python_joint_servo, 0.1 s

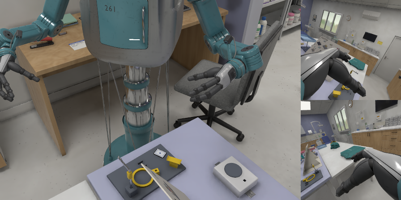R joints -8 30 12 113 75 -54 19, 427 -255 1040, 15 81 -57, 99 -14 6, 96, tips 15 -12 123, 21 106 124, 4 106 125. L joints -17 18 37 118 96 -66 6, 355 307 1100, 25 -90 -36, -96 -20 -18, 96, tips 15 12 123, 21 -106 124, 4 -106 125. Torso joints 440. Base. Camera 1041 377 1594, -75 -22 -63, -27 96 -1
right.servo_j([-0.134, 0.522, 0.218, 1.967, 1.308, -0.938, 0.329])
right.gripper.move(0.096)
right.move_thumb(0.015, -0.012, 0.123)
right.move_index(0.021, 0.106, 0.124)
right.move_middle(0.004, 0.106, 0.125)
left.servo_j([-0.304, 0.318, 0.649, 2.062, 1.680, -1.152, 0.104])
left.gripper.move(0.096)
left.move_thumb(0.015, 0.012, 0.123)
left.move_index(0.021, -0.106, 0.124)
left.move_middle(0.004, -0.106, 0.125)
torso.move(0.440)
base.move(0.000, 0.000, 0.000)

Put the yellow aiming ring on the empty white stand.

right.servo_j([-0.150, 0.589, 0.195, 1.992, 1.333, -0.880, 0.369])
left.servo_j([-0.335, 0.359, 0.641, 2.085, 1.715, -1.103, 0.115])
torso.move(0.418)
